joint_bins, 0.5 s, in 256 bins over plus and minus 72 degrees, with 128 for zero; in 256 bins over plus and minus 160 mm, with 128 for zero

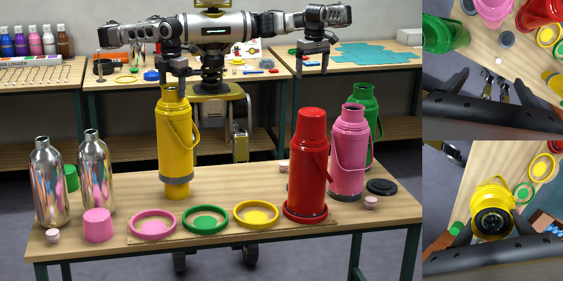R joints 98 41 -84 88 -85 102 -82, 490 -208 393, 2 -1 -100, 77 64 1, 75. L joints 110 59 -94 101 -77 101 -119, 428 292 410, 1 0 -100, 32 -95 0, 97. Torso joints 469. Base. Camera 2176 -327 973, -90 13 -41, 15 99 -1

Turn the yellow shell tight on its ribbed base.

128 128 128 128 128 128 219 150 128 128 128 128 128 128 128 226 128 128 128 128
